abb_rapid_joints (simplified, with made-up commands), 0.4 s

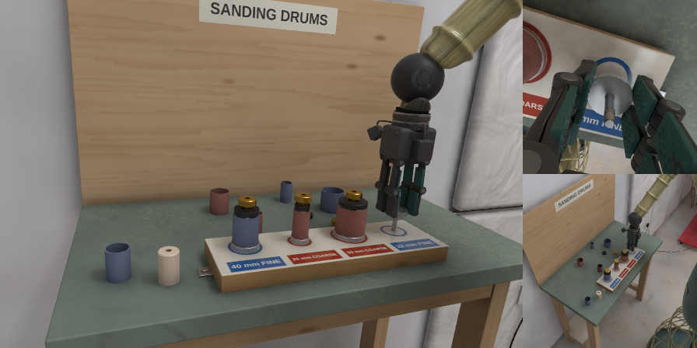R joints 157 44 -6 131 -71 -39 62, 510 -419 946, -1 0 -100, -40 -92 0, 35. Torso joints 672. Camera 198 245 1180, 69 -67 -27, -68 -73 5
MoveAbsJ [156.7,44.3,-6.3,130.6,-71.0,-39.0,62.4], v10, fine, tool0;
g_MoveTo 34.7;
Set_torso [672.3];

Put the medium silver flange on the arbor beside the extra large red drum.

MoveAbsJ [151.5,43.4,-6.1,130.1,-75.1,-34.6,65.9], v100, fine, tool0;
g_MoveTo 27.0;
